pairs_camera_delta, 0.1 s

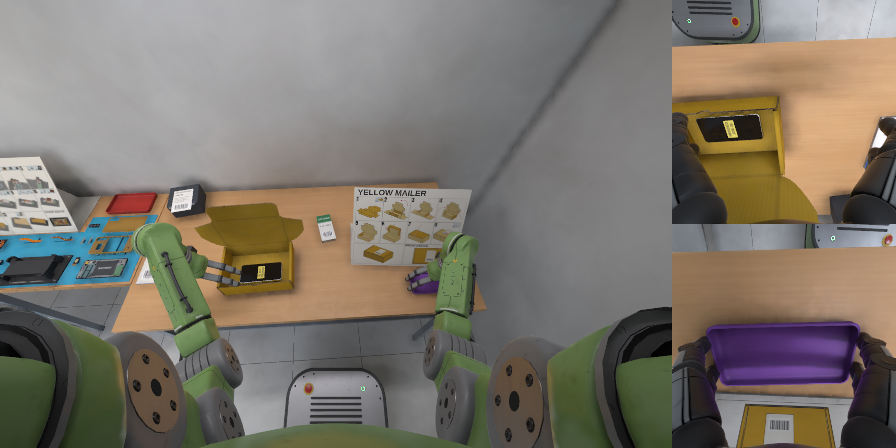R 344 211 902, 0 57 82, -100 5 -4, 126, tips 19 -84 140, 18 83 141, -18 83 141, -18 -84 140. L -401 172 775, 0 54 84, -100 0 0, 126, tips 19 101 127, 18 -102 129, -18 -101 129, -18 103 129. Base. Head 0 55. Camera 867, 0 -57 -82

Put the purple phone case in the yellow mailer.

R: position x=+0 y=-18 z=-25 thumb thumb_x=+0 thumb_y=+13 thumb_z=+5 index index_x=+0 index_y=-22 index_z=+8 middle middle_x=+0 middle_y=-21 middle_z=+8 ring ring_x=+0 ring_y=+21 ring_z=+8 | L: position x=+0 y=+0 z=+0 rotation rx=+0.0 ry=-0.1 rz=+0.0 thumb thumb_x=+0 thumb_y=+0 thumb_z=+0 index index_x=+0 index_y=+0 index_z=+0 middle middle_x=+0 middle_y=-1 middle_z=-1 ring ring_x=+0 ring_y=-1 ring_z=+0 | base forward=+0 left=+0 turn_left=+0.0
